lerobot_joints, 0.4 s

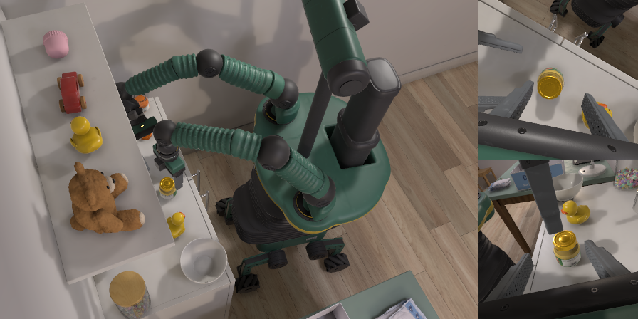R joints 13 53 11 63 43 95 -123, 543 -56 906, -31 81 -50, 93 36 0, 83. L joints -2 29 28 78 -14 76 -125, 514 24 932, 0 0 -100, -41 91 0, 78. Torso joints 484. Base. Camera 567 793 2361, -17 -47 -86, -97 24 6
{"right_j1.pos": 13.0, "right_j2.pos": 53.3, "right_j3.pos": 11.2, "right_j4.pos": 63.0, "right_j5.pos": 43.3, "right_j6.pos": 95.0, "right_j7.pos": -123.4, "right_grip.pos": 75, "left_j1.pos": -2.4, "left_j2.pos": 29.3, "left_j3.pos": 28.0, "left_j4.pos": 78.3, "left_j5.pos": -14.0, "left_j6.pos": 75.6, "left_j7.pos": -124.8, "left_grip.pos": 71, "t1.pos": 484.0, "forward.pos": 0.0, "left.pos": 0.0, "turn_left.pos": 0.0}

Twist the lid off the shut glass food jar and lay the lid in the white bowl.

{"right_j1.pos": 13.1, "right_j2.pos": 53.0, "right_j3.pos": 11.2, "right_j4.pos": 63.5, "right_j5.pos": 43.3, "right_j6.pos": 94.9, "right_j7.pos": -123.6, "right_grip.pos": 75, "left_j1.pos": -2.4, "left_j2.pos": 29.0, "left_j3.pos": 28.1, "left_j4.pos": 78.7, "left_j5.pos": -14.0, "left_j6.pos": 75.4, "left_j7.pos": -124.7, "left_grip.pos": 71, "t1.pos": 484.1, "forward.pos": 22.6, "left.pos": 8.3, "turn_left.pos": -1.1}
